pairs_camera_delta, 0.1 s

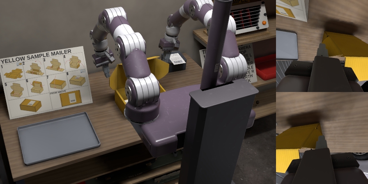R 143 -162 1906, -18 83 52, 89 -9 44, 0. L -153 -88 1791, 12 76 64, 90 -36 25, 0. Base. Camera 2050, 3 -80 -60

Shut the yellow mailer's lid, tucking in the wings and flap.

R: position x=+0 y=+2 z=-2 rotation rx=+0.0 ry=+0.2 rz=+0.1 | L: position x=+3 y=+1 z=-1 | base forward=+0 left=+0 turn_left=+0.0
